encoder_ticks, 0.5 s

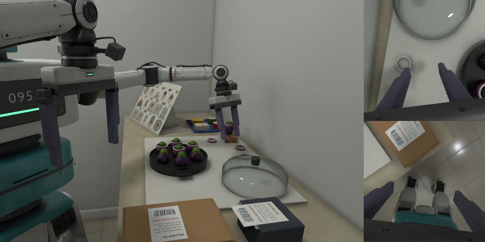R joints 109 5 -74 101 -67 102 -79, 302 41 257, 0 0 -100, 0 -100 0, 128. L joints 50 94 -47 70 102 -81 125, 392 662 121, 27 -9 -96, -52 -85 -7, 59. Torso joints 372. Base. Camera 707 -259 455, -49 82 -28, 85 52 2
3292,2104,1202,3199,1283,3211,1153,128,2616,3117,1510,2848,3213,1128,3471,59,372,0,0,2048

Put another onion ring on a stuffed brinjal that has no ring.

3292,2104,1202,3199,1283,3211,1153,128,2636,2989,1542,2656,3149,1208,3657,59,372,0,0,2048
